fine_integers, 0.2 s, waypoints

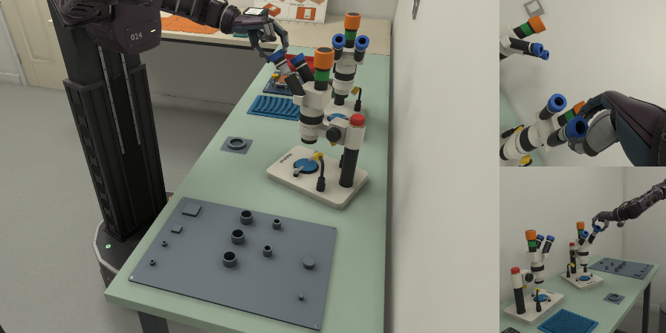R 556 26 322, 64 -2 -77, 68 49 55, 30, tips 13 17 104, 20 60 105, 5 60 106, -9 35 47, -18 35 43. Base. Camera 1045 -743 651, -48 65 -59, 81 59 0
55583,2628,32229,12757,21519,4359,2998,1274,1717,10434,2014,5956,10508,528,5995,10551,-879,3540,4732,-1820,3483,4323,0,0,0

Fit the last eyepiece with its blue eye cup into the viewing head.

55780,2525,32097,12667,21326,4180,1542,1384,3403,10035,1900,5092,10310,508,5118,10291,-895,3554,4702,-1786,3488,4332,2,-4,-1
